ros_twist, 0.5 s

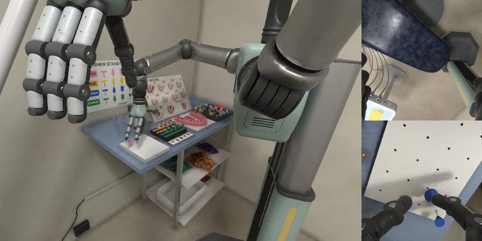R 552 -114 84, -2 6 -100, -8 99 7, 23, tips 0 -21 145, 23 103 129, 0 20 147, -23 101 131. L 320 461 457, 0 0 -100, 0 -100 0, 126, tips 0 76 145, 23 -74 147, 0 -74 147, -23 -74 147. Base. Camera 164 676 520, 21 -90 -39, -97 -25 7

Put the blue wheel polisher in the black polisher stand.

right_twist: {linear: {x: 0.014, y: 0.026, z: 0.000}, angular: {x: -0.01, y: -0.01, z: 0.00}}
right_gripper: {position: 0.023}
right_thumb: {thumb_x: 0.000, thumb_y: 0.000, thumb_z: 0.000}
right_index: {index_x: 0.000, index_y: 0.000, index_z: 0.000}
right_middle: {middle_x: 0.000, middle_y: 0.000, middle_z: 0.000}
right_ring: {ring_x: 0.000, ring_y: 0.000, ring_z: 0.000}
left_twist: {linear: {x: -0.001, y: 0.000, z: 0.000}, angular: {x: 0.00, y: 0.00, z: 0.00}}
left_gripper: {position: 0.126}
left_thumb: {thumb_x: 0.000, thumb_y: 0.000, thumb_z: 0.000}
left_index: {index_x: 0.000, index_y: 0.000, index_z: 0.000}
left_middle: {middle_x: 0.000, middle_y: 0.000, middle_z: 0.000}
left_ring: {ring_x: 0.000, ring_y: 0.000, ring_z: 0.000}
cmd_vel: {linear: {x: 0.000, y: 0.000}, angular: {z: 0.000}}
